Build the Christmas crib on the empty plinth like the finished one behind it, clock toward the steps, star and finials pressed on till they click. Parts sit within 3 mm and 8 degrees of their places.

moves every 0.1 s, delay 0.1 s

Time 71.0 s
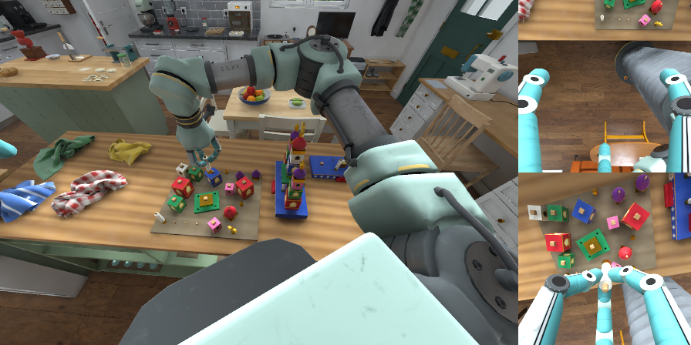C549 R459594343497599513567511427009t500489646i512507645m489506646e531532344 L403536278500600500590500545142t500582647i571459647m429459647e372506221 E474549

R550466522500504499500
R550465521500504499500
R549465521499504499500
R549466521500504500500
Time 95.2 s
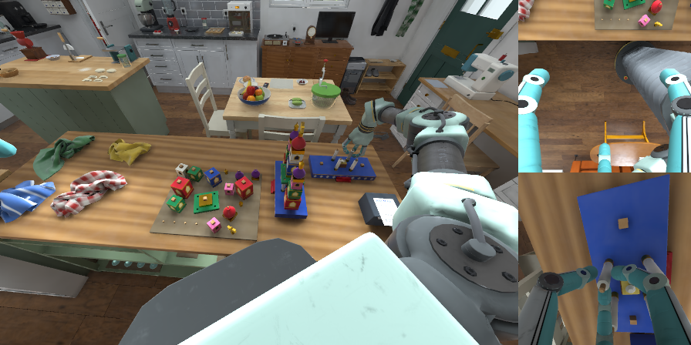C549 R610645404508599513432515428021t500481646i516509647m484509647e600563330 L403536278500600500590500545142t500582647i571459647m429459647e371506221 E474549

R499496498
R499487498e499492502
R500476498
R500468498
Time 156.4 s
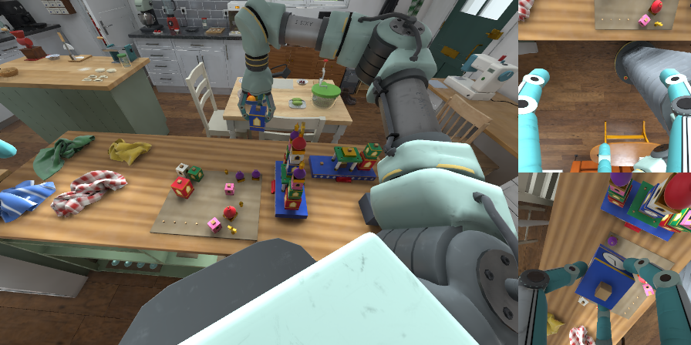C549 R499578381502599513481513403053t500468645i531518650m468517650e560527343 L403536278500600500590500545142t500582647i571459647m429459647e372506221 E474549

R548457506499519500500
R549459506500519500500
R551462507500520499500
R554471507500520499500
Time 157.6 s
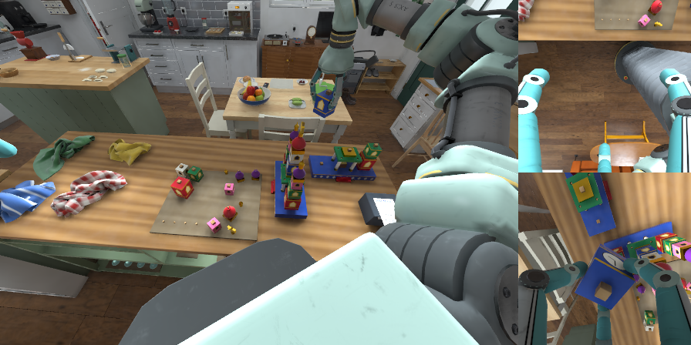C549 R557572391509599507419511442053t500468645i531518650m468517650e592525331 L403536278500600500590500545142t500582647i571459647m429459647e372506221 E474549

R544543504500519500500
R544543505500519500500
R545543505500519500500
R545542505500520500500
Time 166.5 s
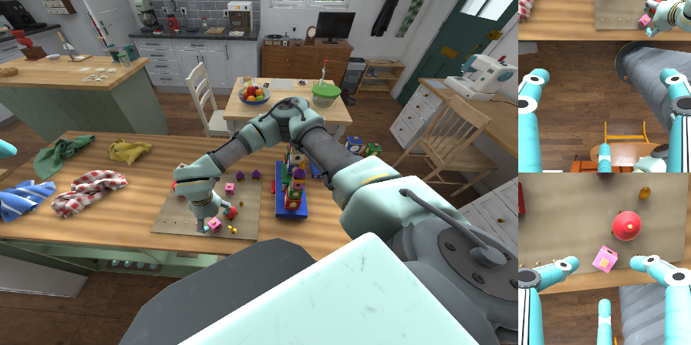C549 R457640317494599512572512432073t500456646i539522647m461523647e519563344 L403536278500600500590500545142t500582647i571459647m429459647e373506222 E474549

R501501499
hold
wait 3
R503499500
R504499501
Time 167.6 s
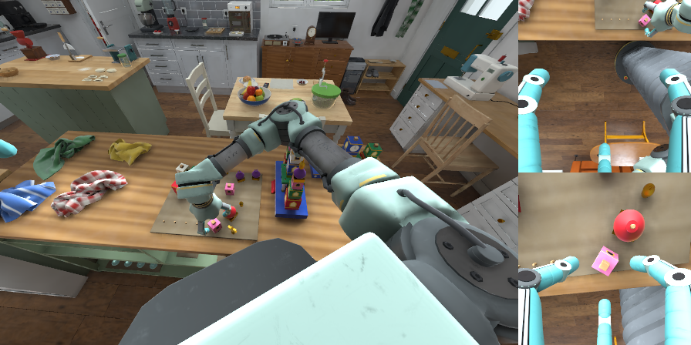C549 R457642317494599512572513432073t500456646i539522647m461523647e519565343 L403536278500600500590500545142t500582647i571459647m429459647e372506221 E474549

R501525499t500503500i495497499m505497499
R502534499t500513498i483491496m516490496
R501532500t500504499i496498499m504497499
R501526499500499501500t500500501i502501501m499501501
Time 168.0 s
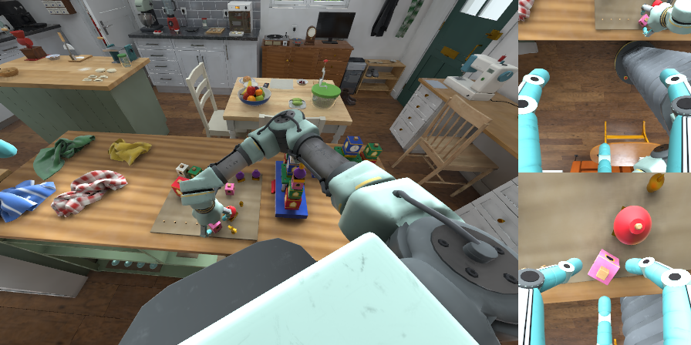C549 R457650317494599512572513432062t500460646i533519646m466519646e519570342 L403536278500600500590500545142t500582647i571459647m429459647e372506222 E474549

R501519499t500495501i507504502
R501510499
hold
R501500500
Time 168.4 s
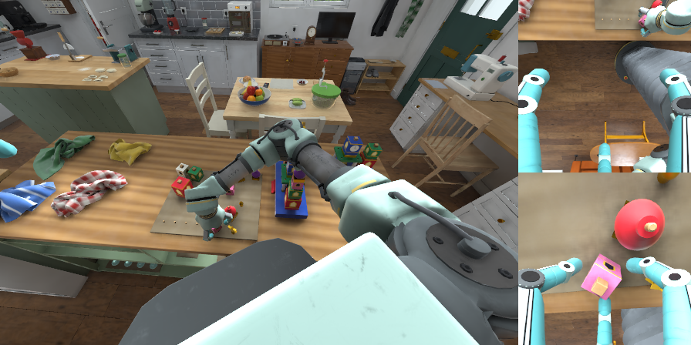C549 R457658317494599512572513432063t500460646i535520647m466520647e519576341 L403536278500600500590500545142t500582647i571459647m429459647e372506221 E474549

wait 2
Rt500509500i491495500m508495500
Rt500512500i491495501m509494501
Ri491495501m509494501
Ri490494500m510494500
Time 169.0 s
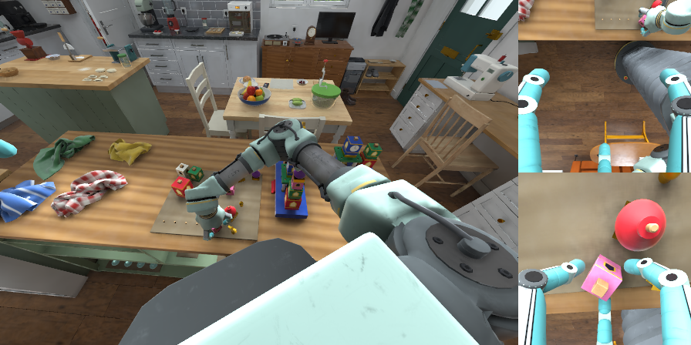C549 R457658317493599512572513432052t500466647i530517647m471517647e519576341 L403536278500600500590500545142t500582647i571459647m429459647e372506221 E474549

Ri491495499m509495499
Ri491495499m508496499
Rt500502500i487494497m512495497
hold
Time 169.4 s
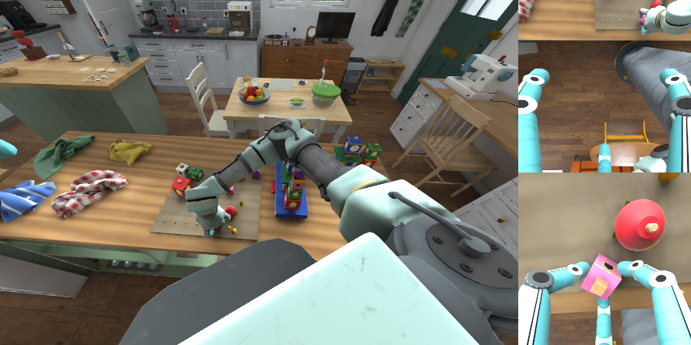C549 R457658317493599512572513432039t500470647i524512648m476512648e519576341 L403536278500600500590500545142t500582647i571459647m429459647e372506222 E474549

Rt500504500
Rt500506499i488496497
Rt500507499
Rt500508497
R502499499
R502497499
R503484499500501500500
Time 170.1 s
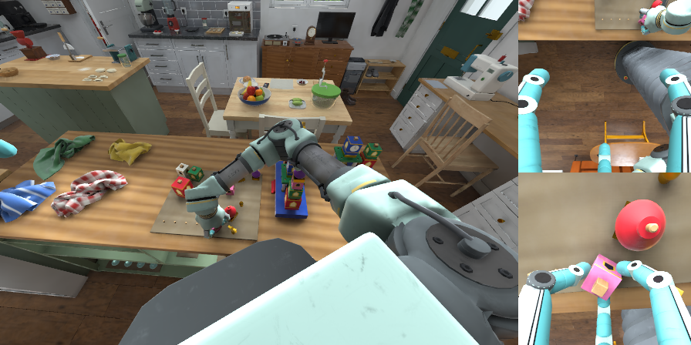C549 R457658317493599512573513432038t500472647i524512649m476512649e519576341 L403536278500600500590500545142t500582647i571459647m429459647e372506222 E474549

R503469500
R506452502500503500500
R510444503500505500500
R516440506500507500500
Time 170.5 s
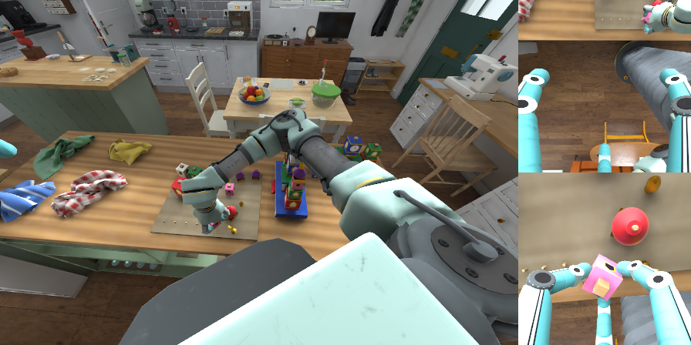C549 R458649317494599512571513431038t500473646i524512649m476513649e520570343 L403536278500600500590500545142t500582647i571459647m429459647e372506221 E474549

R521440508500507500500
R527442511500507500500
R532445513500506500500
R537449515500506500500
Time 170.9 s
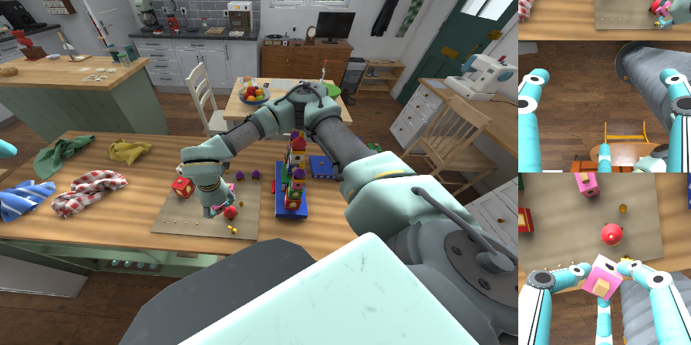C549 R466625321495599513564514424037t500473646i524512649m476513649e528555346 L403536278500600500590500545142t500582647i571459647m429459647e373506222 E474549

R539452516500506499500
R541453517500507499500
R541454517500507500500
R541454517500507500500
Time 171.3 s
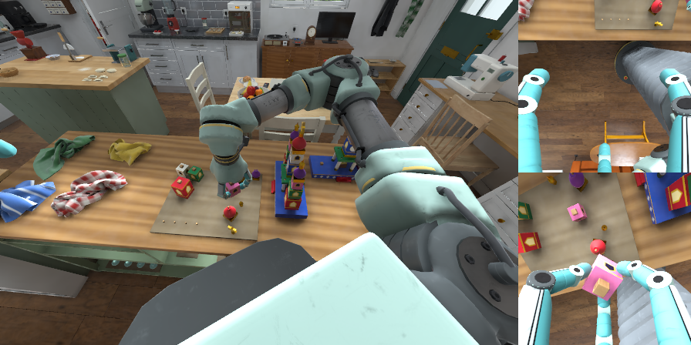C549 R480607327496599514558513419037t500473646i524512649m476513649e544542348 L403536278500600500590500545142t500582647i571459647m429459647e372506221 E474549

R541454517500506500500
R541453517500506499500
R541453517500506499500
R541454517500507499500
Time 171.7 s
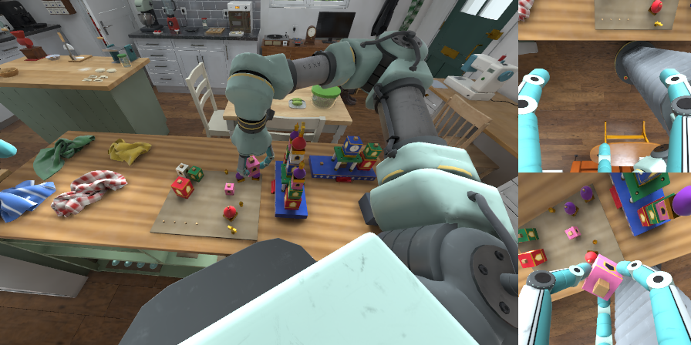C549 R493592333497599514552514416037t500473646i524512649m476513649e563532344 L403536278500600500590500545142t500582647i571459647m429459647e372506221 E474549

R541455517500507500500
R543456518500507500500
R545458518500506500500
R547463520500506499500
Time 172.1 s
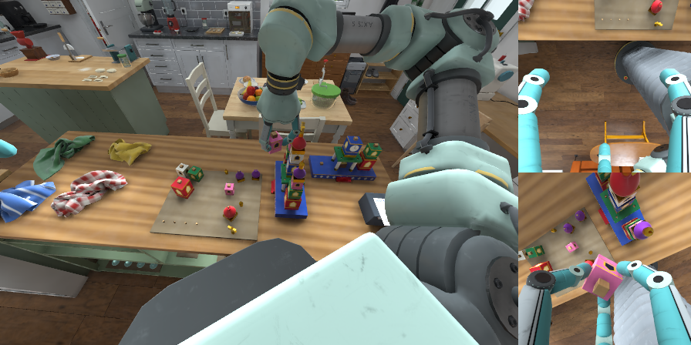C549 R509575340498599514544514411037t500473646i524512649m476513649e580524337 L403536278500600500590500545142t500582647i571459647m429459647e372506221 E474549

R550468521500507499500
R553476523500507499500
R555483523500507500500
R556493524501506500500e534508477
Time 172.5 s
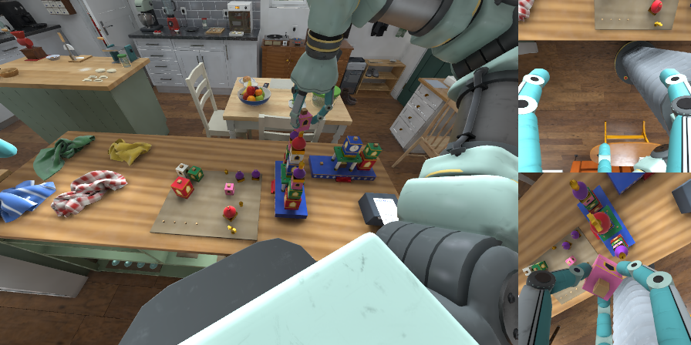C549 R529562350499599514536513407037t500473646i524512649m476513649e594521328 L403536278500600500590500545142t500582647i571459647m429459647e372506222 E474549

R557501524501506499500
R557510524501507499500
R555516523500507499500
R553521523500507499500
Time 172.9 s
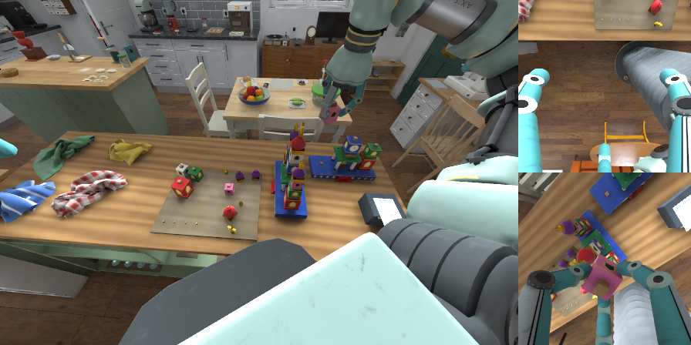C549 R550564360500599514528513405037t500473646i524512649m476513649e607526320 L403536278500600500590500545142t500582647i571459647m429459647e372506222 E474549

R552524522500506499500
R551528521501506500500
R550530521501507500500
R549531521501507499500
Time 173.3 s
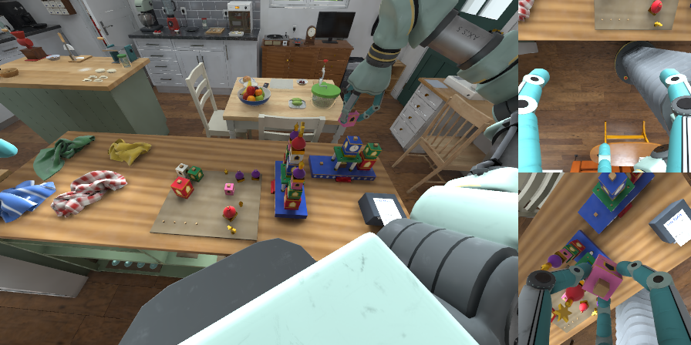C549 R567572367501599513521513403037t500473646i524512649m476513649e616536314 L403536278500600500590500545142t500582647i571459647m429459647e372506222 E474549

R548531520501507499500
R548531520501506499500
R548531520500506500500
R548531520500506500500
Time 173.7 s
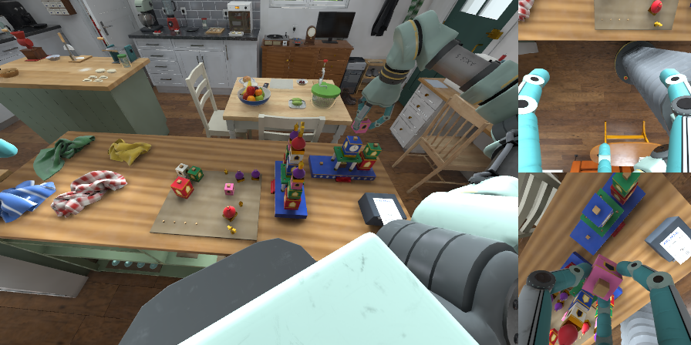C549 R588586377503599514511513402037t500473646i524512649m476513649e620544310 L403536278500600500590500545142t500582647i571459647m429459647e371506222 E474549

R548531520501507500500
R548531520501507499500
R548531520501507499500
R545530519501507499500
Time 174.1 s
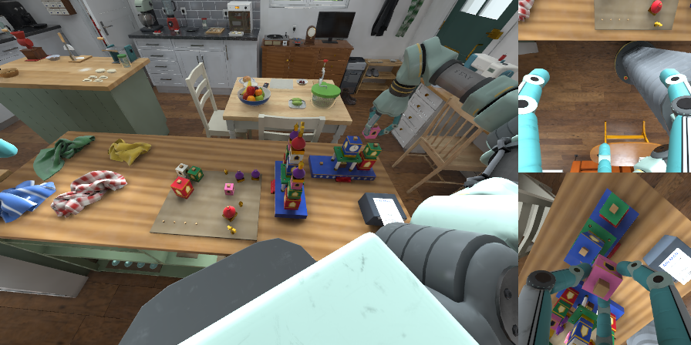C549 R606599385504599513503513401037t500473646i524512649m476513649e621548309 L403536278500600500590500545142t500582647i571459647m429459647e371506222 E474549

R541528517501506500500e489496514
R534525514501506500500
R528521512501505499500
R520518508
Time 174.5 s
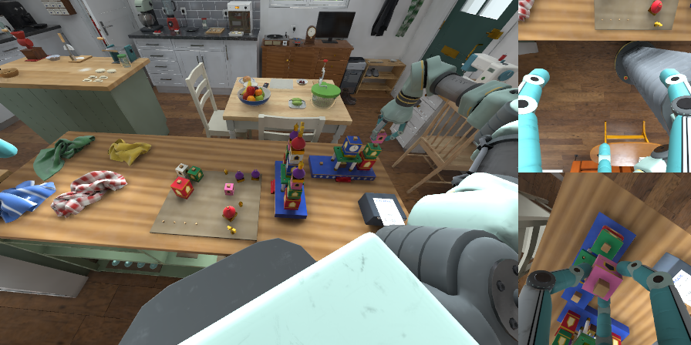C549 R621610392505599513495513401037t500473646i524512649m476513649e618547313 L403536278500600500590500545142t500582647i571459647m429459647e371506221 E474549

R514514505
R507508501
hold
hold
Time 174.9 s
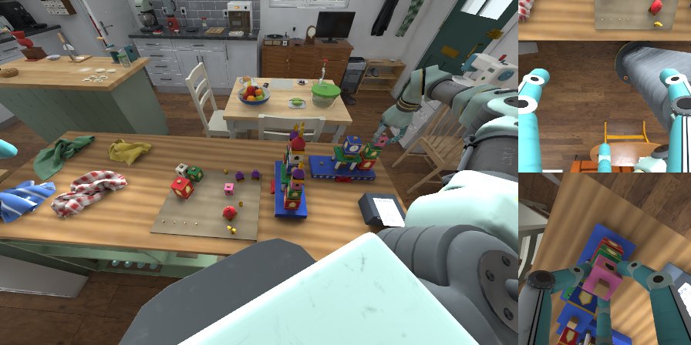C549 R626616395506599513493513401037t500473646i524512649m476513649e615548317 L403536278500600500590500545142t500582647i571459647m429459647e371506221 E474549

hold
hold
hold
R497497497
hold
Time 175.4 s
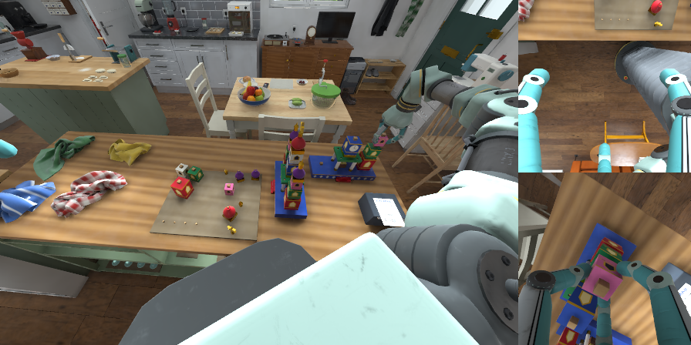C549 R626616395506599513493514401037t500473646i524512649m476513649e615548317 L403536278500600500590500545142t500582647i571459647m429459647e371506221 E474549

R497497497
hold
hold
hold
R501498500497501501500
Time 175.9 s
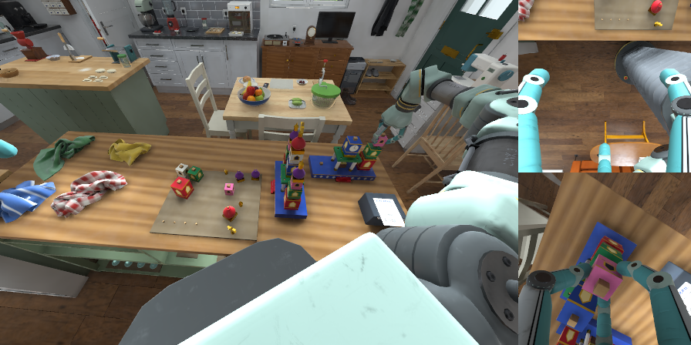C549 R625615394506599513493514401037t500473646i524512649m476513649e615548316 L403536278500600500590500545142t500582647i571459647m429459647e371506221 E474549

R501499501495501501500
R499502501495500500500
R498504499
R499506498
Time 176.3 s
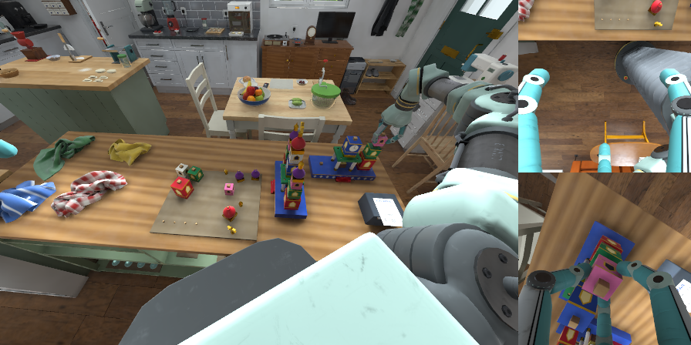C549 R626616395505599509492509401037t500473646i524512649m476513649e611548321 L403536278500600500590500545142t500582647i571459647m429459647e371506222 E474549

R500506498
R500506497
R499504498
hold
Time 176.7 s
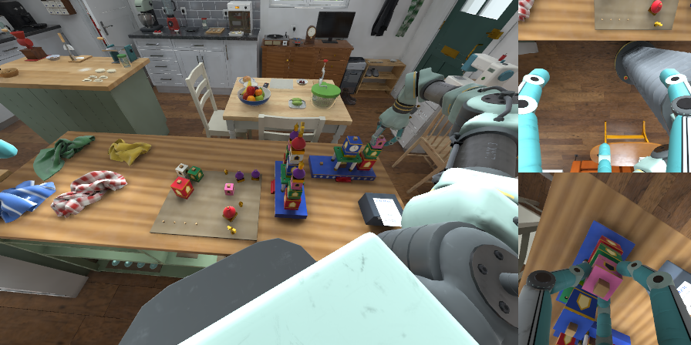C549 R626619395505600508493508401037t500473646i524512649m476513649e611549321 L403536278500600500590500545142t500582647i571459647m429459647e371506221 E474549

hold
R499498498
hold
hold
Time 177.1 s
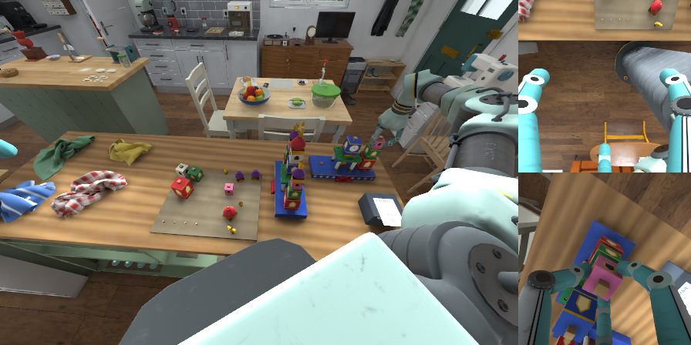C549 R626620395506600508493508401037t500473646i524512649m476513649e610549321 L403536278500600500590500545142t500582647i571459647m429459647e371506221 E474549

Rt500499500i494498498m506498498
Rt500501500i499500500m501500500
Rt500499500i501501500m499501500
Rt500498500i502502500m498502500
Rt500496500i503502500m497502500
Rt500492500i509506498m492505499
Rt500493500i508505498m493505498
Rt500497500i504503498m496503498
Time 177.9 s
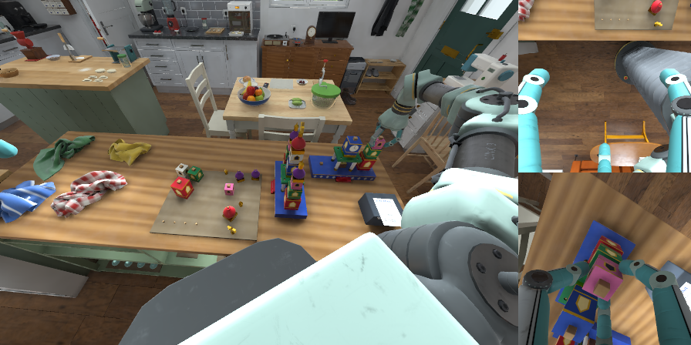C549 R626620395506600508493508401044t500469647i527514650m473514649e610549321 L403536278500600500590500545142t500582647i571459647m429459647e371506221 E474549

hold
Ri498500499m501500499
R499493498
R499484498
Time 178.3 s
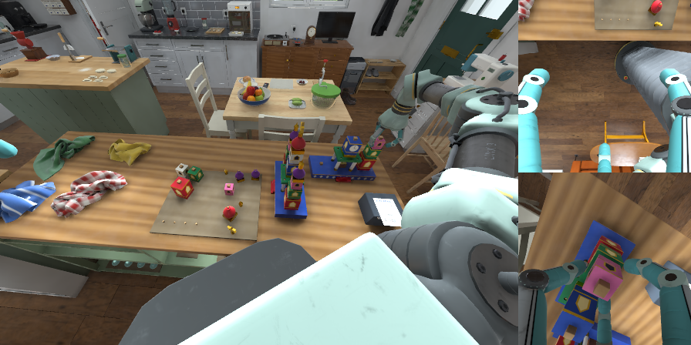C549 R626620395506600508493508401056t500465647i532518647m469518647e610549321 L403536278500600500590500545142t500582647i571459647m429459647e371506221 E474549

R500473498
R500465498
R499462498
R499465498
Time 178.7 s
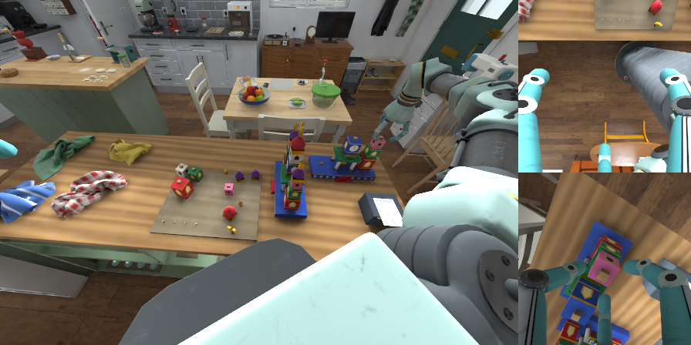C549 R626610395505600508493508401054t500465647i531518647m469518646e611546320 L403536278500600500590500545142t500582647i571459647m429459647e371506221 E474549

R499474498
R499485498
R499494498500500500500
hold
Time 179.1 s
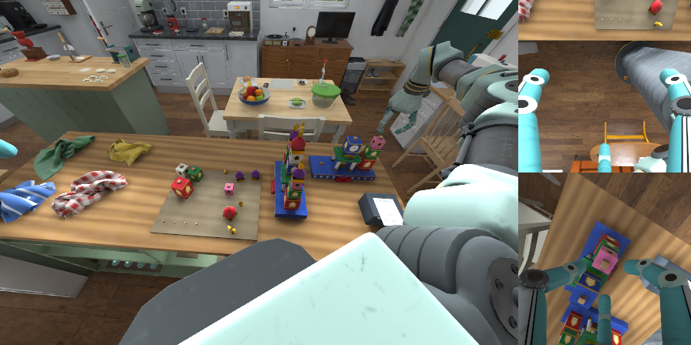C549 R626602395506600508493508401054t500465647i531518647m469518646e611543320 L403536278500600500590500545142t500582647i571459647m429459647e371506221 E474549

hold
hold
B502503500
B507512499
B513525497
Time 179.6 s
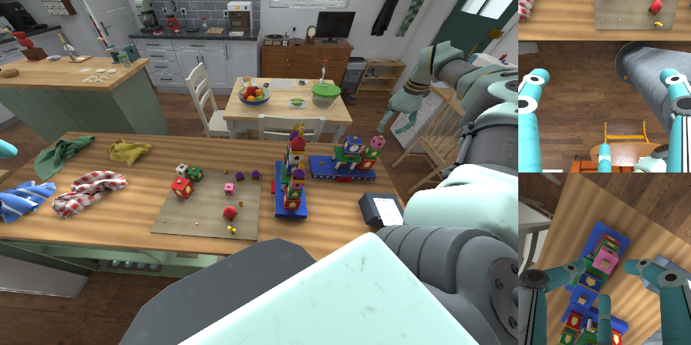C549 R625603395505600508493508401054t500465647i531518647m469518646e610543320 L402536278500600500590500544142t500582647i571459647m429459647e371506221 E474549

B519537495
B525546495
B528552494
R497497497 B529554494
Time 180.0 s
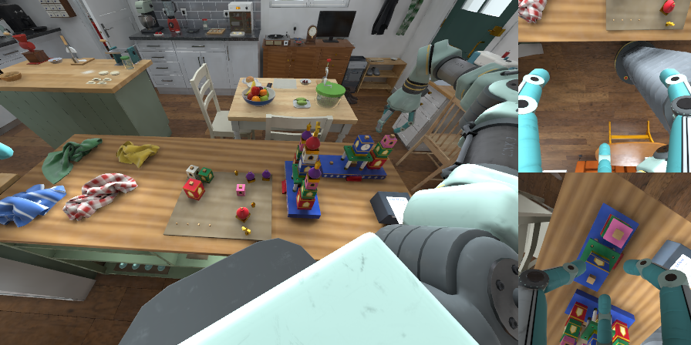C549 R624602395505600508493508401054t500465647i531518647m469518646e612542321 L401536278500600500590500545142t500582647i571459647m429459647e372506220 E474549

B527552494
B525546495
B520537495
B514525497
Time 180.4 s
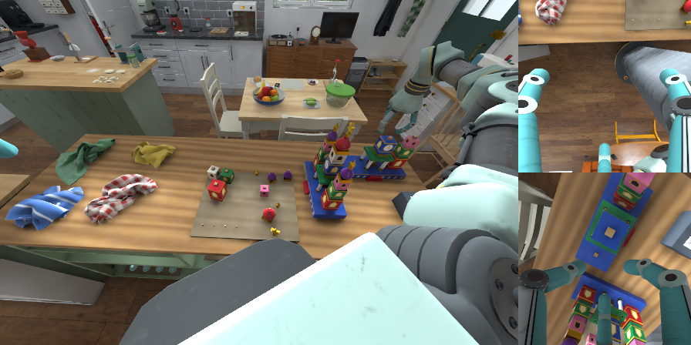C549 R627601395506600508493508401054t500465647i531518647m469518646e616543320 L403536278501600500590499544142t500582647i571459647m429459647e376506221 E474549

B506512499
hold
hold
hold
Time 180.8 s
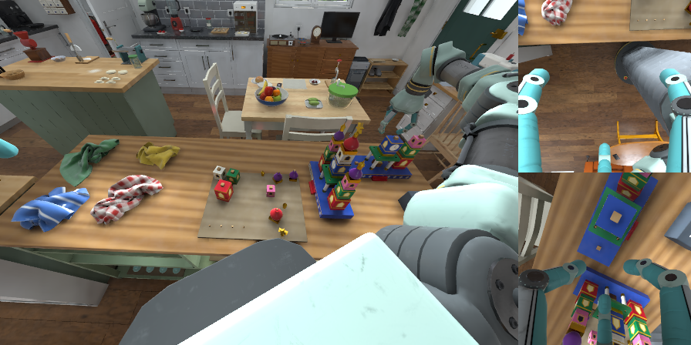C549 R627602395506600508493508401054t500465647i531518647m469518646e613543320 L404536278500600500590500544142t500582647i571459647m429459647e373506221 E474549

hold
hold
hold
hold
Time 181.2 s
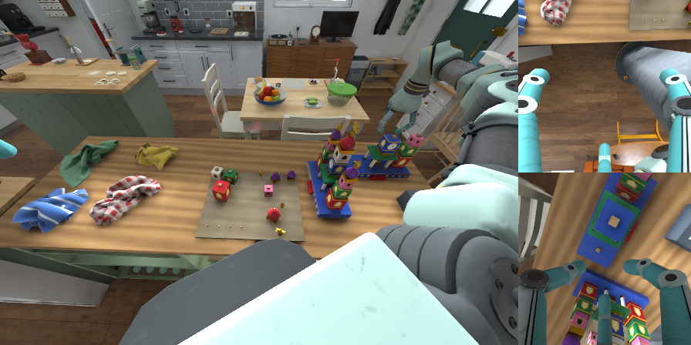C549 R625603395505600508493508401054t500465647i531518647m469518646e610543320 L402536278500600500590500545142t500582647i571459647m429459647e370506221 E474549

hold
hold
hold
hold
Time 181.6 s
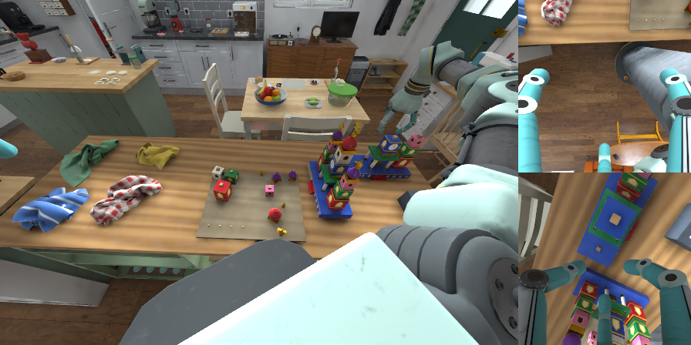C549 R626602395505600508493508401054t500465647i531518647m469518646e611543320 L403536278500600500590500544142t500582647i571459647m429459647e372506221 E474549

R489486496500498500500t500494500i505503500m495503500
R478473494500495499500t500487500i511506500m489506500
R468460491499492499500
R463454489499490499500
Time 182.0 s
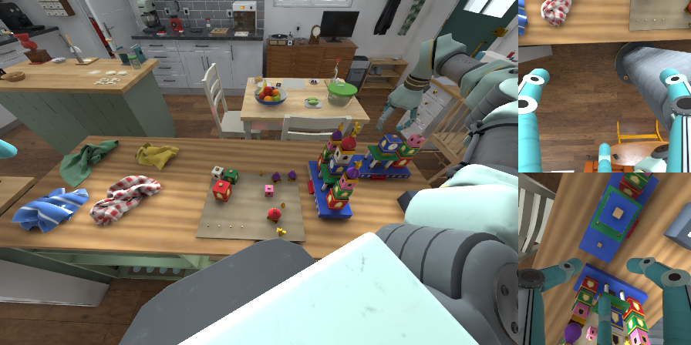C549 R621597394505600508497508400069t500457647i537521647m464521646e612541319 L402536278500600500590500545142t500582647i571459647m429459647e371506221 E474549

R460451488498489500500
R459451488498488500500
R456454488498488499500
R452458487499488499500
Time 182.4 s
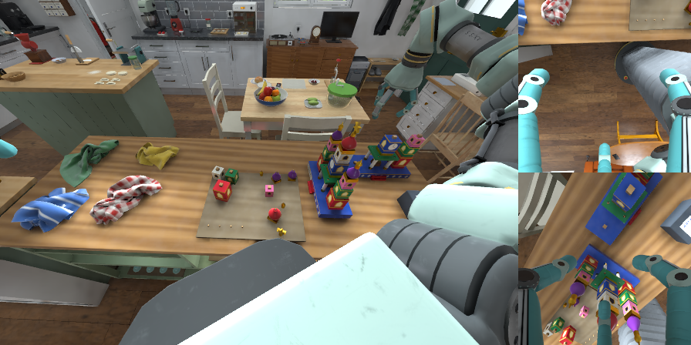C549 R607579390505600507511506401079t500452647i541524647m459524646e612535317 L403536278500600500590500545142t500582647i571459647m429459647e371506222 E474549

R447464486499488499500
R444470485498488499500
R441478484498488499500
R439486484498488500500
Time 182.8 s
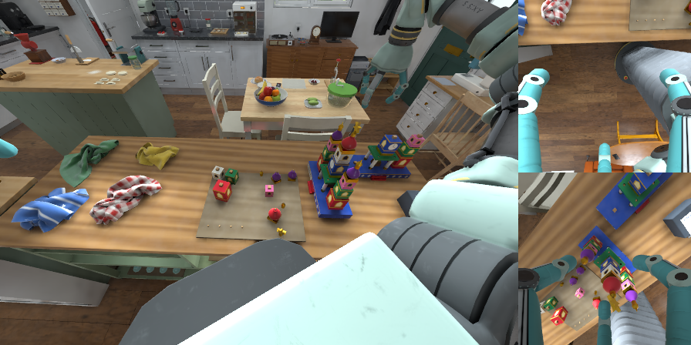C549 R587567386506600506527504404079t500452647i541524647m459524646e609527318 L403536278500600500590500545142t500582647i571459647m429459647e371506222 E474549

R439495484499488500500
R439501484499489500500
R439508484499489499500
R439513484499488499500
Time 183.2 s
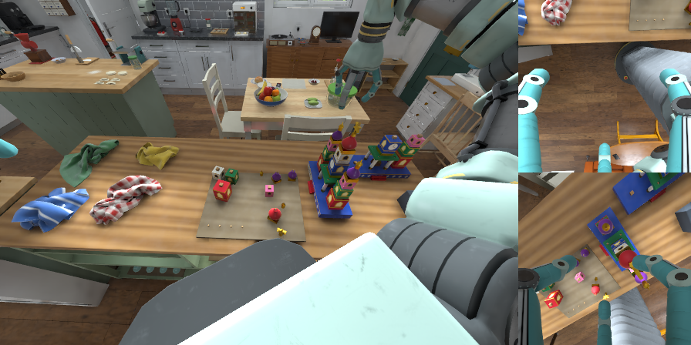C549 R567565381506600506539503408079t500452647i541524647m459524646e604524321 L403536278500600500590500545142t500582647i571459647m429459647e372506222 E474549

R441519484499488499500
R443523485499488500500
R446528486499488500500
R447532486499488500500
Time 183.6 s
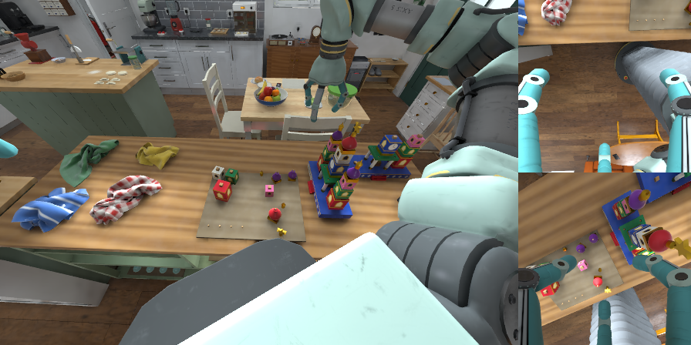C549 R543574375507600505555501416079t500452647i541524647m459524646e596524328 L403536278500600500590500545142t500582647i571459647m429459647e372506222 E474549

R449535486499488499500
R450536487499488499500
R451536487500488499500
R450536487500489500500
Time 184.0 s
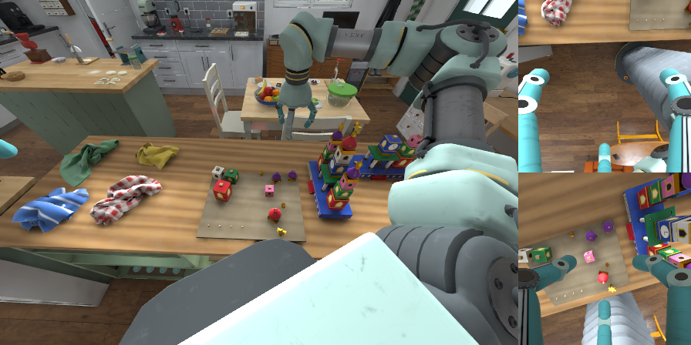C549 R526585370508600505566498424079t500452647i541524647m459524646e584527336 L403536278500600500590500545142t500582647i571459647m429459647e372506221 E474549

R450536487500488500500
R450536487500488499500
R451537487500488499500
R451537487500489499500
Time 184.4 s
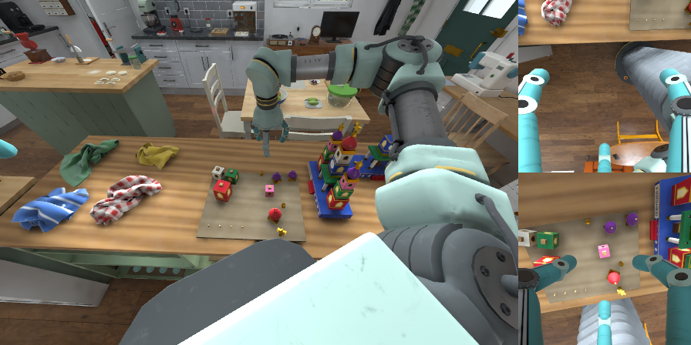C549 R505601365509599506578497437079t500452647i541524647m459524646e570533343 L403536278500600500590500545142t500582647i571459647m429459647e372506221 E474549

R451537487500488499500
R451536487500488499500
R451536487500488499500
R452536487500488499500
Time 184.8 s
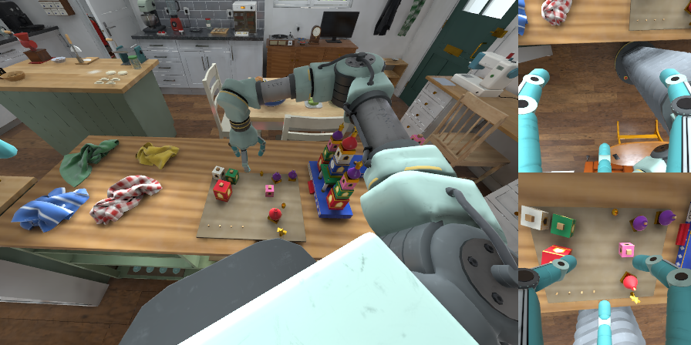C549 R486616361510599507586495449079t500452647i541524647m459524646e552541347 L403536278500600500590500545142t500582647i571459647m429459647e372506221 E474549

R453536488500488499500
R456535489500488499500
R462531490500489500500
R469527491500490500500
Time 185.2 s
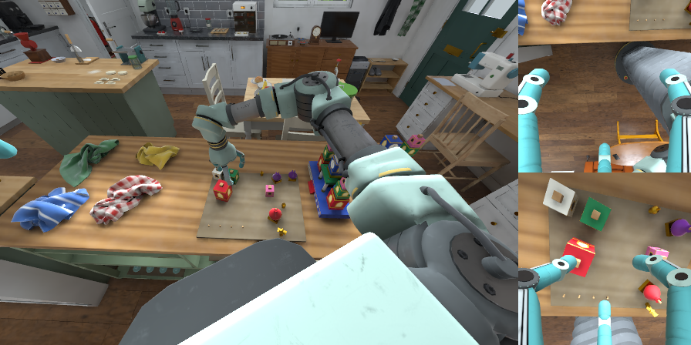C549 R469629357511599508593493463079t500452647i541524647m459524646e532549347 L403536278500600500590500545142t500582647i571459647m429459647e372506221 E474549

R478523494501494500500
R486519496
R494511497
hold
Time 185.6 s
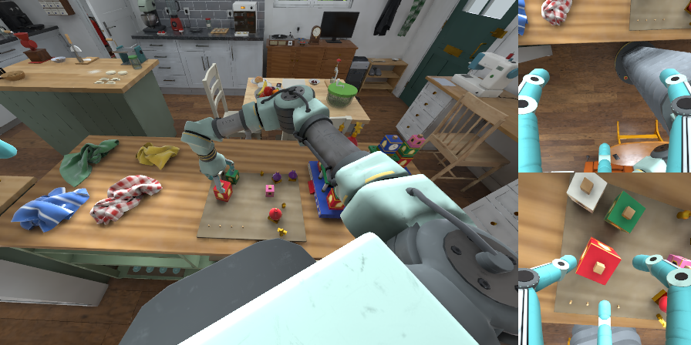C549 R461638354511599510595492470079t500452647i541524647m459524646e522556345 L403536278500600500590500545142t500582647i571459647m429459647e373506221 E474549

hold
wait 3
R503499501
hold
hold
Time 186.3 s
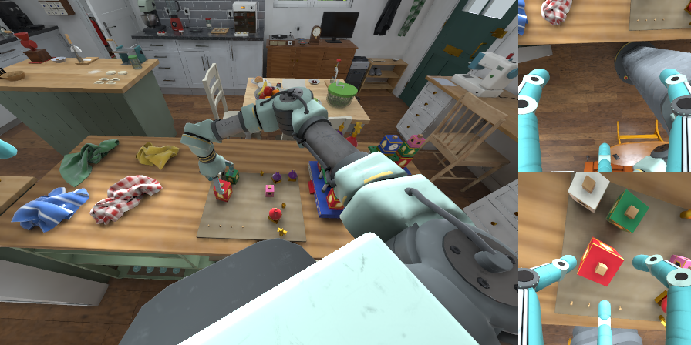C549 R460639354510599510595493470079t500452647i541524647m459524646e521557344 L403536278500600500590500545142t500582647i571459647m429459647e372506221 E474549

hold
R502509499
R502518499
R502524499
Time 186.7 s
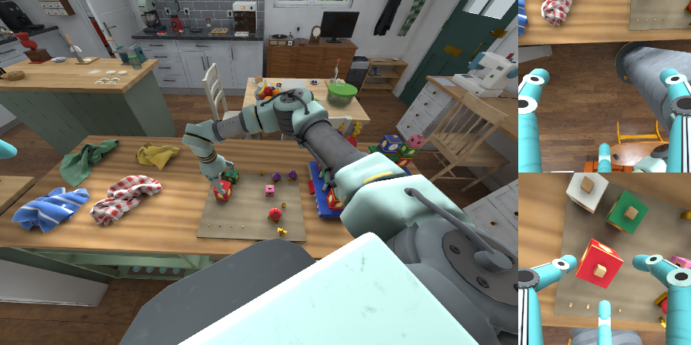C549 R461641355510599510595493470079t500452647i541524647m459524646e521558345 L403536278500600500590500545142t500582647i571459647m429459647e372506221 E474549

R501522499
R501519499499499500500
R502514499
R502508499
